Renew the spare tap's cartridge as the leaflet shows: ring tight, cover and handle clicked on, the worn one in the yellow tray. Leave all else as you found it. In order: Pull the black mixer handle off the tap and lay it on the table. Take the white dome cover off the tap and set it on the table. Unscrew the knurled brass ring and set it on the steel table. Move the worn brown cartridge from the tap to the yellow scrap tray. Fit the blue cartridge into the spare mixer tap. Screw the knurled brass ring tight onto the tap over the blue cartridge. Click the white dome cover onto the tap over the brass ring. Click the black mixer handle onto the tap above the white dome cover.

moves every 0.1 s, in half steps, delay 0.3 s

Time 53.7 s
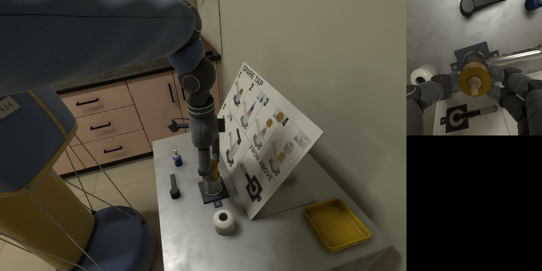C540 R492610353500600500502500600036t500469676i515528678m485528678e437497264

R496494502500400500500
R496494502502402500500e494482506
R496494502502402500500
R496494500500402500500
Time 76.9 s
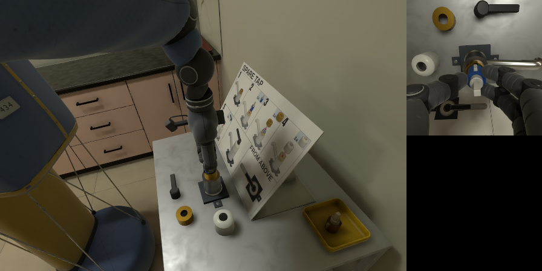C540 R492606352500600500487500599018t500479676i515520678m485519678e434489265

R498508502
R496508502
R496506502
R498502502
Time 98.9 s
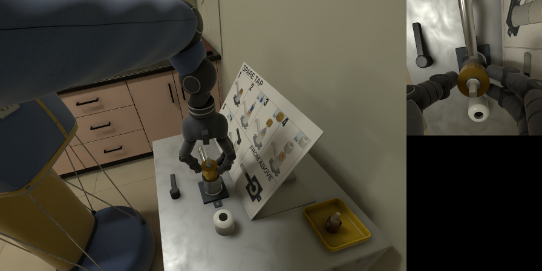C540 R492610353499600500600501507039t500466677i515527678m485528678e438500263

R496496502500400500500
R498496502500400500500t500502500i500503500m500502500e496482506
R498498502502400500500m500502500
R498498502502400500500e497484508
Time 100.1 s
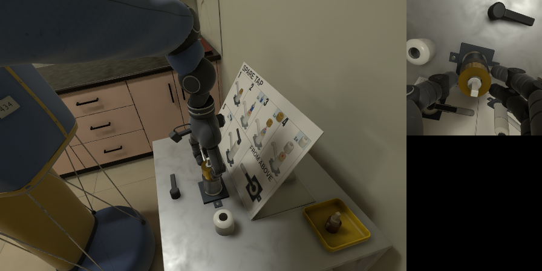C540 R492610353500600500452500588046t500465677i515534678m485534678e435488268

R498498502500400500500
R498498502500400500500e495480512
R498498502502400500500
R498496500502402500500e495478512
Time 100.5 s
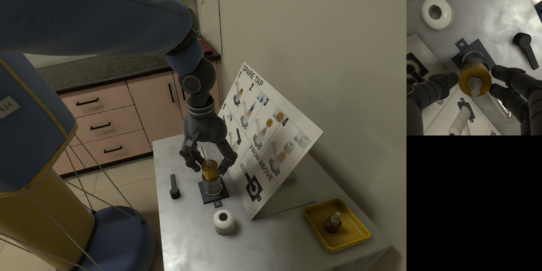C540 R492610353500600500406500534046t500465677i515534678m485534678e434484270

R498496502500402500500
R496496502500400500500
R496498502502400500500e493480514
R498496500502400500500
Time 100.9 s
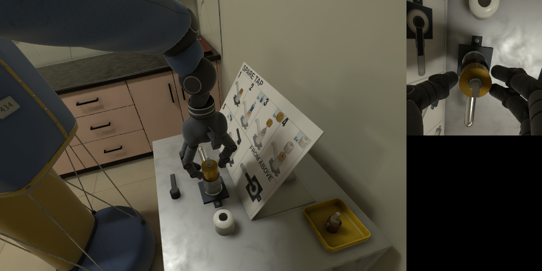C540 R492611353500600500407500462046t500465677i515534678m485534678e433479272

R498496500500400500500
R498496502500402500500e497478518
R498498502502402500500
R498496502502400500500e493478520
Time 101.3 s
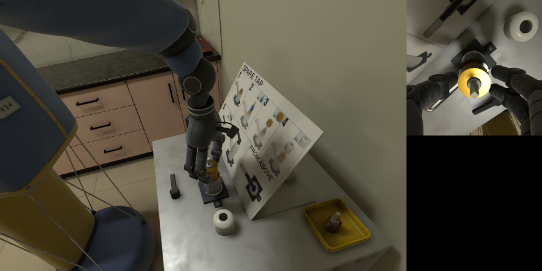C540 R492610353500600500457500410046t500465677i515534678m485534678e431473276

R498496502502400500500
R498498502500400500500
R498496502500402500500e496476526
R498498502500408500500
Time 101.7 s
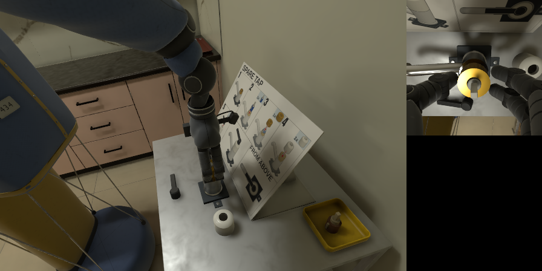C540 R492611353500600500528500404046t500465677i515534678m485534678e430468281

R498496500500440500500
Rt500500499
hold
hold
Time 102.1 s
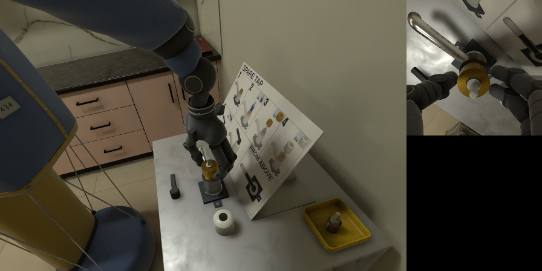C540 R492611353500600500582500443047t500465677i515534678m485534678e428462286

Ri500496500m500495500
R496498504i500495500
Ri500495500m500495500
Ri500495500m500495500
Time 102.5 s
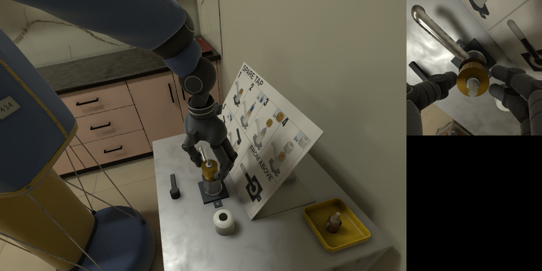C540 R492610353500600500584500446047t500464676i515534678m485534678e428461287

Ri500495500m500495500
Ri500495500m500499500
Rt500502500i500498499m500497499
Rt500509498i500493498m500492498
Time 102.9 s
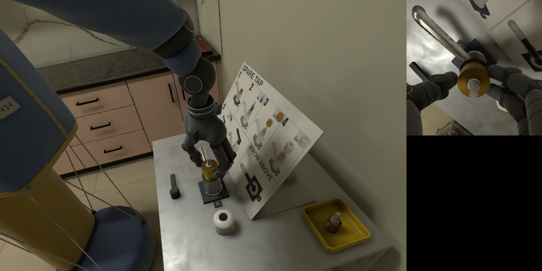C540 R492611353500600500584500446041t500464676i515528678m485528678e428461287

Rt500516496i500488496m500487496
Rt500517495i500486495m500486495
R498496502500506500500t500517495i500485495m500485495
R498496502500540500500e510528473
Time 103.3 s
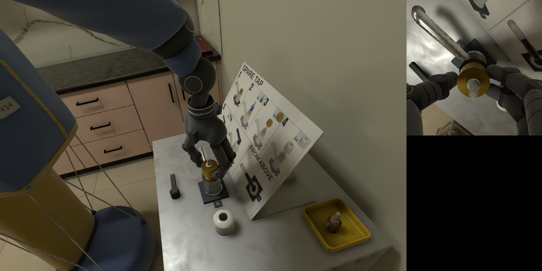C540 R492611353500600500584500446038t500466676i515527678m485527678e428461287

R498496502500578500500i500486496
R498496502500596500500
R498496504500600498500e510530475
R498496504498602498500
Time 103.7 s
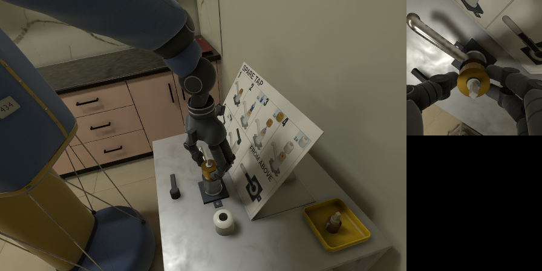C540 R492611353500600500572500431036t500467676i515526678m485526678e429463285

R498496504498600500500
R498496504500600500500e509532479
R498496504500600500500
R498496504498600500500
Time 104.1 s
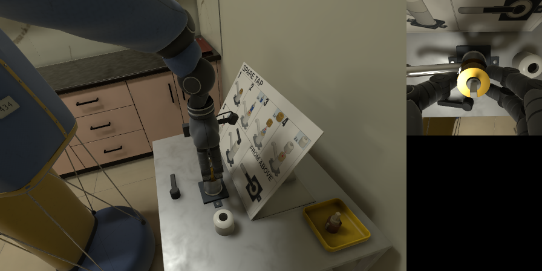C540 R492611353500600500508500400036t500467676i515526678m485526678e431470279

R500496504498600500500e511528485
R500496504498598498500
R500496504498600498500
R500496502500600500500e507530486
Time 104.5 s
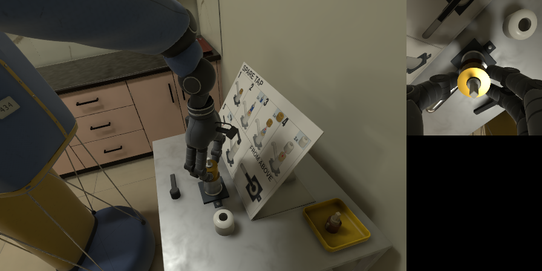C540 R492611353500600500439500421036t500468676i515526678m485527678e432476274

R500496502500598500500
R500496502498600500500
R500496502498600500500e509526489
R500496504498600498500
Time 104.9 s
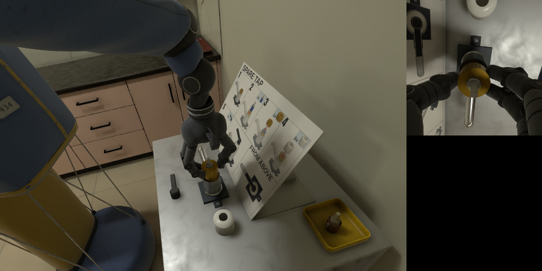C540 R492611353500600500402500481036t500468676i515526678m485527678e433481271

R500496502498600498500e507524489
R500496502500600500500
R500496502500600500500e505524490
R500496502498600500500
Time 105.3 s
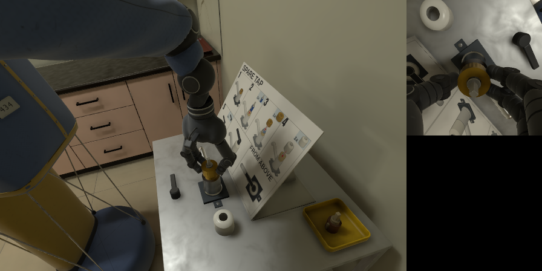C540 R491611353500600500415500552036t500468676i515526678m485527678e435486269

R500496502498598500500
R500496502498600498500e505524490
R500496500498600498500
R500496502500600500500e503522490
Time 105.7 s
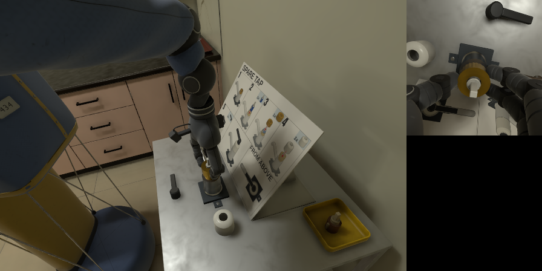C540 R492611353499600500471500596036t500467676i515526678m485526678e436490267

R500496500500600500500
R500496500498598500500e506520494
R498496502498600500500
R498496502498598500500e504520494
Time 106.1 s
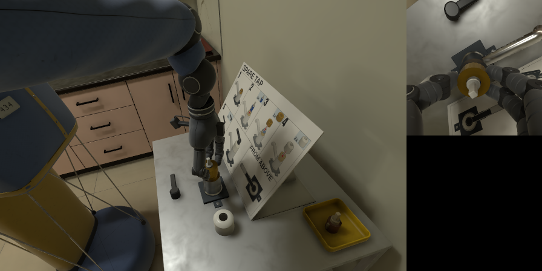C540 R492611353500600501543500590036t500467676i515526678m485526678e437495264

R498496500498598500500
R498496502498588500500
R498496502500550500500
R498496502500518500500
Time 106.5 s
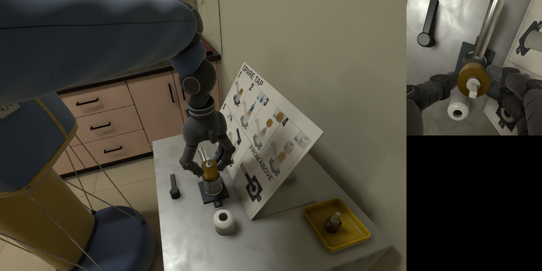C540 R492611353500600500592500539036t500467676i515526678m485526678e438499263

hold
hold
Rt500511497i500491497m500490497e498486504
R498494502t500503500i500498500m500498500e497476508
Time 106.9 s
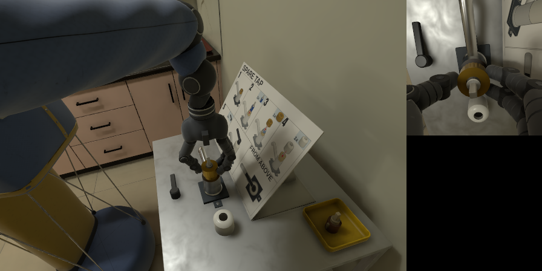C540 R492611353500600500600500507036t500467676i515526678m485526678e438502262

Rt500499500i500501500m500501500e497478508
R498496502500492500500t500498500i500503500m500503500e496482506
R498498502500458500500t500497500i500503500m500503500e496484506
R496498502500422500500
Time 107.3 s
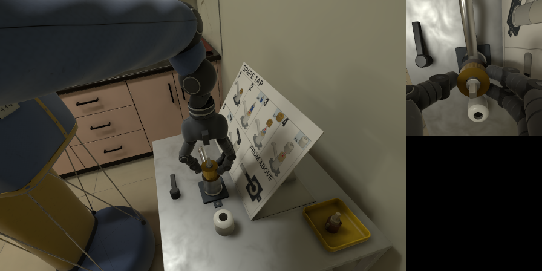C540 R492611353500600500600500508038t500466676i515526678m485527678e438499263

R498498502500404500500e496484504
R498496502500402500500t500501500i500505500m500504500
R498496502500400500500t500502500e496482506
R496498502502400500500
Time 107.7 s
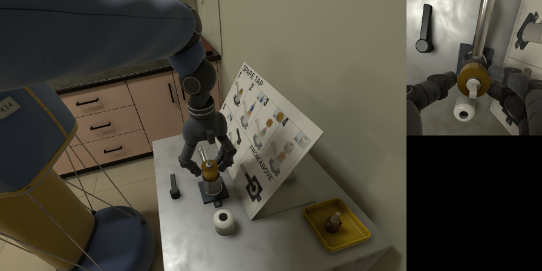C540 R492611353500600500590500544044t500463676i515529678m485530678e437495265

R498496500502402500500e494480506
R498498500500404500500
R498496502500408500500e500498502
R498496504500406500500
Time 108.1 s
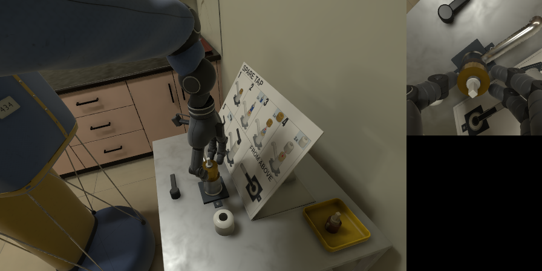C540 R492611353500600500537500593046t500465677i515534678m485533678e436491266

R498496502500402500500
R498496502500400500500e497482508
R496498502502402500500
R496498502502400500500e495480510
